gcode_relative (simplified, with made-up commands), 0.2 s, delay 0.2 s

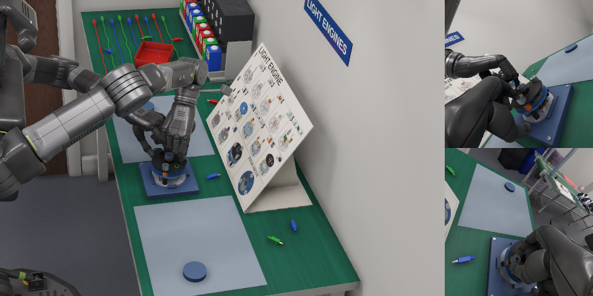R 518 -21 83, 0 0 -100, -46 -89 0, 5, tips 15 32 124, 16 60 125, 7 44 71, -10 40 62, -21 39 56. L 463 25 61, 36 -40 -84, -56 63 -54, 29, tips 15 -16 124, 15 -77 125, 6 -44 74, -10 -40 66, -21 -39 60. Base. Camera 163 -1469 1246, 24 76 -60, 97 -25 8

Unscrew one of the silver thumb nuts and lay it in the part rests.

T1 G91 G1 X0.1 Y0.6 Z0.1 A0.4 B0.0 C20.8 S0.0
T1 M100 (middle) 0.1 0.1 -1.8
T1 M100 (ring) 0.1 0.5 -1.2
T1 M100 (little) -0.3 0.2 -1.2
T2 G91 G1 X0.0 Y0.0 Z0.0 A0.0 B0.0 C0.0 S26.9
